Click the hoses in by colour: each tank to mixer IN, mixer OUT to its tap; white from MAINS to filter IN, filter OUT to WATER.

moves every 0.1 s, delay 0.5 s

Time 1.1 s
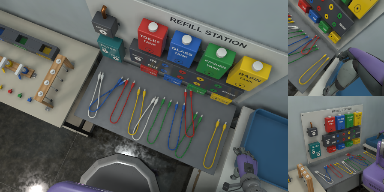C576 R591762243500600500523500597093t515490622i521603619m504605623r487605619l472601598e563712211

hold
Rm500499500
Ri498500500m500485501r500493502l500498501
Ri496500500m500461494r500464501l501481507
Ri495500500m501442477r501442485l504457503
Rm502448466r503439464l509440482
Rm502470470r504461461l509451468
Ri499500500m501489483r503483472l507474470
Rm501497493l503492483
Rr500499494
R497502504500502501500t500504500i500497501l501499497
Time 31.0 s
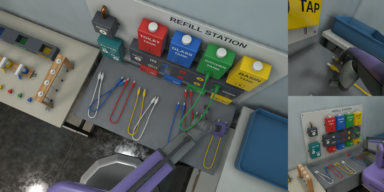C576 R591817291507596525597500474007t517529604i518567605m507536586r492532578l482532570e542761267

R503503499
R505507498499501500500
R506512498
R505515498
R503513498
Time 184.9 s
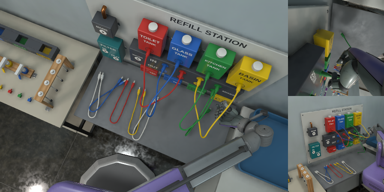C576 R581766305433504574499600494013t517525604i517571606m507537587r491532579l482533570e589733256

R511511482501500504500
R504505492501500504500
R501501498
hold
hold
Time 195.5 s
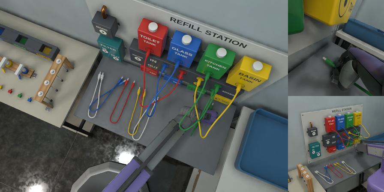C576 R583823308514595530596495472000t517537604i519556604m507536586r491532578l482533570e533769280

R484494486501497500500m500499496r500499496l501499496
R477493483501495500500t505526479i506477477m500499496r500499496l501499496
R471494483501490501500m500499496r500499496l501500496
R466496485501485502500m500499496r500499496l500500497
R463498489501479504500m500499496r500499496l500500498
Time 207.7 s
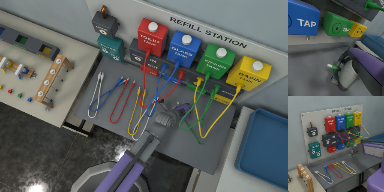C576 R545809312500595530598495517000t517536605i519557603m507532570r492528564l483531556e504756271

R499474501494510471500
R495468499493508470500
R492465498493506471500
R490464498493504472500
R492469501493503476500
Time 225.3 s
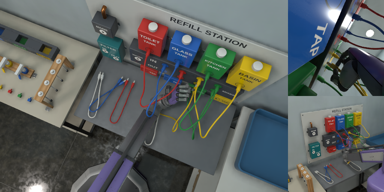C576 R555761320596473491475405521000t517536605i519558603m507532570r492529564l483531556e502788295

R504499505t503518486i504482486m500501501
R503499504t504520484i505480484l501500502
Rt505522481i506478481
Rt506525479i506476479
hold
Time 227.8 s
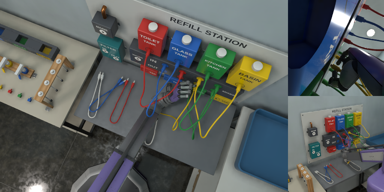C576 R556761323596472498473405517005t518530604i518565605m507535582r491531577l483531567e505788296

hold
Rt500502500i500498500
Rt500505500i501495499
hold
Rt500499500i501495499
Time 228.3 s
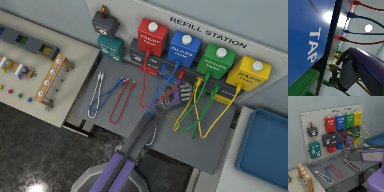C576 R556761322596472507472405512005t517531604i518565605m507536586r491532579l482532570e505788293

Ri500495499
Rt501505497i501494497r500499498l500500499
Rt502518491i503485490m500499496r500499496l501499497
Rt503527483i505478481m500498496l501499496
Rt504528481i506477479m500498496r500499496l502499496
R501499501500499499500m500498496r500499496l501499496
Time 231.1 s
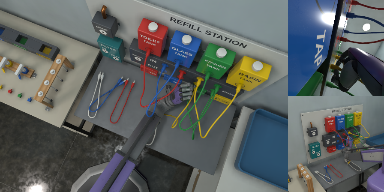C576 R557761324595471511470405508000t515536605i519558603m507533570r492528565l483531557e507789294

Rr500500501l500500501
Rt501499499r499500500
Rt501499499i500500499r500500499
Rt501497499i500502500
Rt501493500i499506501m500500503r500500503l500500502
Rt502493500i498507502m500501510l500500508
Rt502497499i499505502m500502509r499502509l500500506
R499499499i500501501m500500508l500501509
R495501499t501502499m500501506r500501505
R490503498m499501505r500501503l500501506
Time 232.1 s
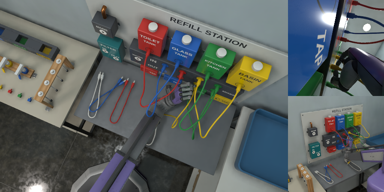C576 R557761324595471510470405509001t515531605i519562603m507533571r492528566l483531557e507789294

R482505496500500501500r500501502l500501502
R476506493499500503500m500501503r500501502l500501502
R472508490495500508500m500501503l500501502
R475509488491500514500m500501502
R476512488487500522500m500501501
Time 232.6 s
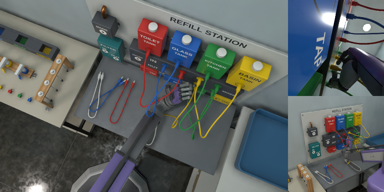C576 R555761324595471510470405509007t517529604i518566605m507534583r492530576l482531568e505790294

R479516490484500528500
R481519491482499531500
R482522490482498532500
R483525488482498533500
R483527487483497533500
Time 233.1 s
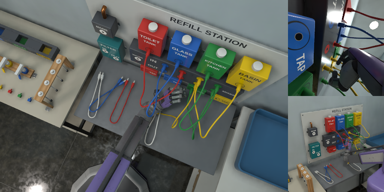C576 R543767320599490512488403519007t517529604i518566605m506536586r492531578l482532570e488785285

R483528487483495533500
R481530486484493533500
R480530486485492532500
R480530485486491531500
R481527486488490529500
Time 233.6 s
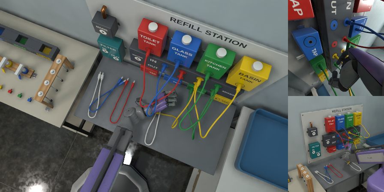C576 R534781315588547509537421548007t517529604i518566605m507536586r492531578l482532570e473767272

R482525488490489527500
R484522491492488524500
R485522492493488522500
R488519493494487519500
R489517495494486518500
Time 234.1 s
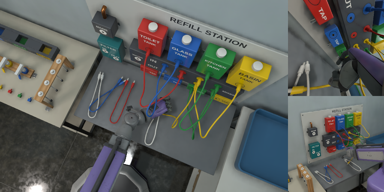C576 R523798307551586502560463571007t517529604i518566605m507536586r492531578l482532570e474754263

R491513498495485518500
R493511500497484517500
R496511501498484515500
R499511501499486512500
R501510500500491507500
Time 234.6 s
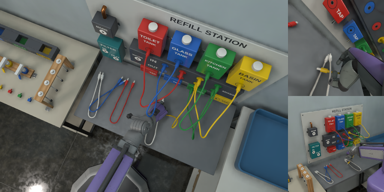C576 R514808304518598498551492586007t517529604i518566605m507536586r492531578l482532570e483752258

R503508499500496503500
R501505498
hold
R500500499
hold
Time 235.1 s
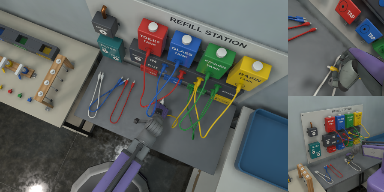C576 R512814304497600497530504595007t517529604i518566605m507536586r492531578l482532570e495754259

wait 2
R500501501498501495500
R501504503496502490500
R502507504496502487500
R504510504496502487500
R505509502498501491500
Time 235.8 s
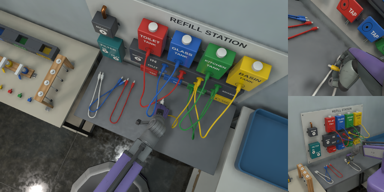C576 R512815304496600497529504596007t517529604i518566605m507536586r492531578l482532570e496755259

R505507500
R503504498
hold
hold
Rm500501501
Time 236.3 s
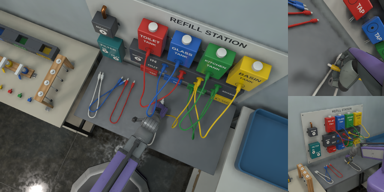C576 R515819306514599490532505594007t517529604i518566605m507536586r492531578l482532570e490758263

hold
Rm499501501
R501501499
R502501499
R502502499
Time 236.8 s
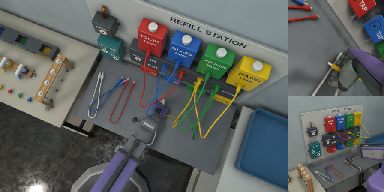C576 R515820305515598491532504595007t517529604i518566605m507536587r492531578l482532570e490759263

hold
hold
hold
Rm501500499
Rt500501500i500498500
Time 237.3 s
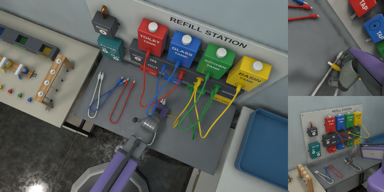C576 R516821305515598491532504595007t517529604i518566605m506537587r492531578l482532570e491759263

Rt500505500i500495499
hold
Ri500495499m500500501
Rt500502500i500500501
Ri500501500
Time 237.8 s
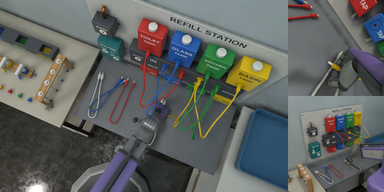C576 R516821305515598491532504595007t517529604i518566605m506537586r492531578l482532570e491760263

Rt501503498i501494497m500499499r500500499
Rt502514492i504483489m500498496r500499496l501499498
Rt503523484i506476481l501499496
Rt503526482i506476479m500498496r500499496l502499496
Rt504527481i506477481m500498496r500499496l502499496
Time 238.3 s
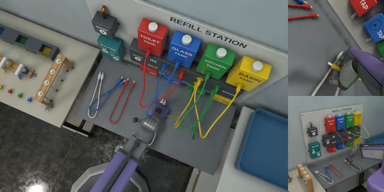C576 R516821305515598491532504595000t517534604i518562605m507537587r492531578l482532570e491760263

R501497499501501502500m500498496r500499496l501499496
R501493498503501504500t504527479m500499496r500499496l501499496
R502490494507502507500m500499496r500499496l501499496
R504489490511503509500t504526478i506477480m500499496r500499496l501500497
R508490485516504511500m500499496r500499496
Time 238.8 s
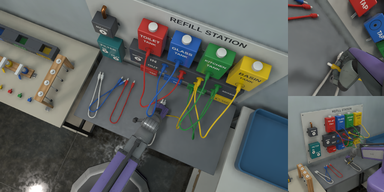C576 R516821305515598491532504595000t517535605i519557602m507534582r492530574l483531565e491760263

R512492481518504511500m500499496r500499496l500500498
R516495478520505510500
R518498477520506509500m500500497r500500496l500501499
R521500474520507509500t504527477i506476479l500501499
R524500472520508509500
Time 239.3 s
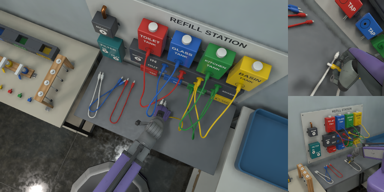C576 R517817302502600505536495593000t517536605i519557603m507532576r492528569l484530560e495758254

R530499468518511509500m500501498r500501498
R535498465515514510500
R538498464509517512500
R539499467504518513500
R537499474499517515500
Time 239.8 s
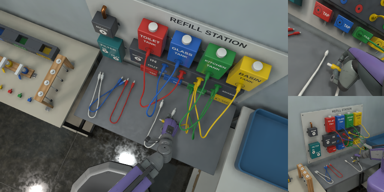C576 R526816291489592539548471583000t517536605i519558603m507532572r492528565l483531557e505766233

R534498482496515516500
R532496490493514517500
R531495495492514518500
R530493499491514520500
R529492502491514521500
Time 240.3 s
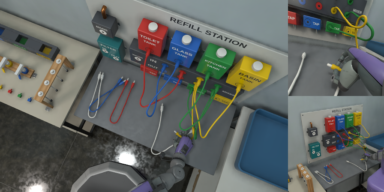C576 R545815275484582555575474561000t516536605i519558603m507533570r492529565l483531557e515770218

R527489506491515523500
R524487510491516525500
R521484514492516527500
R518483517493516527500
R516482519494516527500
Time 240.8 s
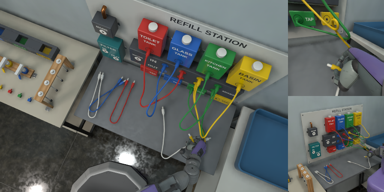C576 R559812272469581549590508543000t516536605i519558603m507533570r492529565l483531557e530761223

R515481520494516528500
R514480522495515528500
R512478525496514529500
R509476530498513530500
R506474534499511530500
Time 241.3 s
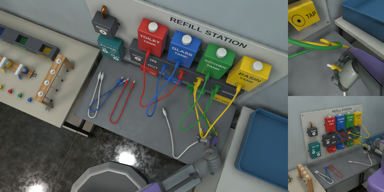C576 R569805279448569550584552515000t516536605i519558603m507533570r492529565l483531557e549750236

R505474536500509528500
R505477535501508524500
R505482532501506518500
R504488526501503512500
R503493518500501506500
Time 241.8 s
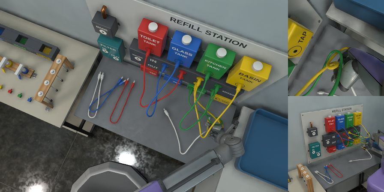C576 R574793293433543561549587493000t515536605i519558603m507533570r493529565l483531557e570743250

R502497510
R501499504
hold
hold
hold
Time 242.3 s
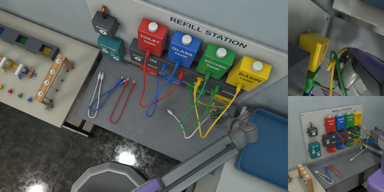C576 R576784308429523567522597490000t515536605i519558603m507533570r493529565l483531557e581742262

hold
hold
hold
hold
hold
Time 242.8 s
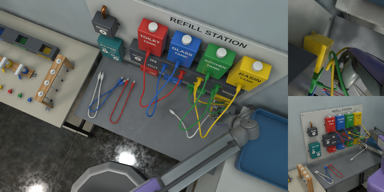C576 R577784309429523567522597490000t515536605i519558603m507533570r493529565l483531557e582742263

hold
hold
hold
hold
hold
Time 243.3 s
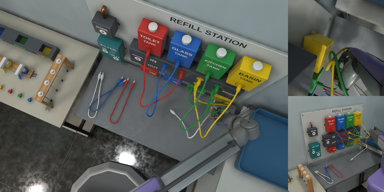C576 R577784309429523567522597491000t515536605i519558603m507533570r493529565l483531557e582742263

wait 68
R499499497
R498500493
R496500487
R495501482
R494501475
R494502470
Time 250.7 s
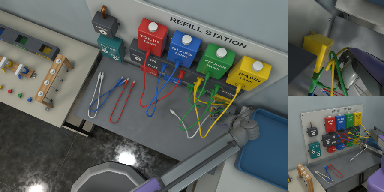C576 R577784309429523567522597490000t515536605i519558603m507533570r493529565l483531557e582742262

R494502466
R495502466
R496502464
R497503464
R497502467
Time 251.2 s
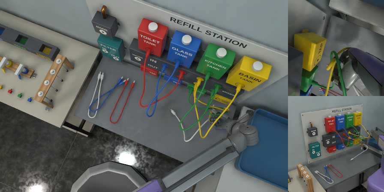C576 R575785300429523567522597490000t515536605i519558603m507533570r493529565l483531557e579743253

R497502472
R498501479
R499501487
R500500493
R501500497
